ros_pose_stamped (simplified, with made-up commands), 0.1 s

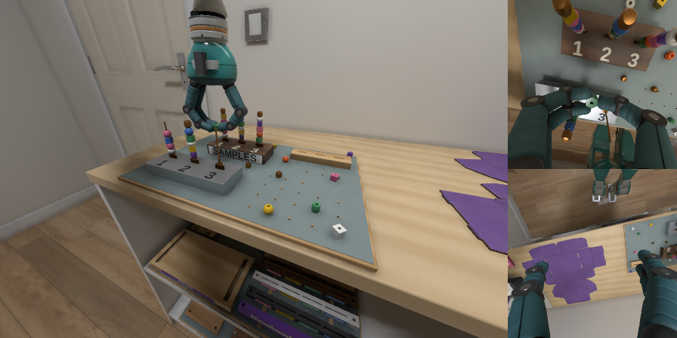R 371 -172 388, 0 0 -100, 0 100 0, 126, tips 0 -75 146, 12 74 147, -12 74 147. L 421 308 91, -1 4 -100, 30 -95 -4, 6, tips 0 14 129, 12 -10 131, -12 -9 130. Base. Head 34 29. Camera 178 51 191, 73 49 -48, 56 -83 0
right_pose: {position: {x: 0.3706, y: -0.1720, z: 0.3878}, orientation: {x: -0.001, y: -1.000, z: 0.000, w: 0.002}}
right_gripper: {position: 0.1261}
right_thumb: {thumb_x: 0.0000, thumb_y: -0.0749, thumb_z: 0.1456}
right_index: {index_x: 0.0115, index_y: 0.0737, index_z: 0.1467}
right_middle: {middle_x: -0.0115, middle_y: 0.0737, middle_z: 0.1467}
left_pose: {position: {x: 0.4212, y: 0.3078, z: 0.0907}, orientation: {x: -0.988, y: -0.154, z: 0.002, w: 0.021}}
left_gripper: {position: 0.0064}
left_thumb: {thumb_x: 0.0000, thumb_y: 0.0141, thumb_z: 0.1293}
left_index: {index_x: 0.0115, index_y: -0.0099, index_z: 0.1305}
left_middle: {middle_x: -0.0115, middle_y: -0.0089, middle_z: 0.1303}
base: {forward: 0.0000, left: 0.0000, turn_left: 0.000}
head: {pan: 0.593, tilt: 0.504}

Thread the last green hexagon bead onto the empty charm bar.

right_pose: {position: {x: 0.3706, y: -0.1717, z: 0.3875}, orientation: {x: -0.001, y: -1.000, z: 0.000, w: 0.002}}
right_index: {index_x: 0.0115, index_y: 0.0736, index_z: 0.1468}
right_middle: {middle_x: -0.0115, middle_y: 0.0736, middle_z: 0.1468}
left_pose: {position: {x: 0.4113, y: 0.2987, z: 0.1317}, orientation: {x: -0.963, y: -0.269, z: 0.008, w: 0.018}}
left_gripper: {position: 0.0037}
left_thumb: {thumb_x: 0.0000, thumb_y: 0.0125, thumb_z: 0.1288}
left_index: {index_x: 0.0115, index_y: -0.0083, index_z: 0.1297}
left_middle: {middle_x: -0.0115, middle_y: -0.0075, middle_z: 0.1295}
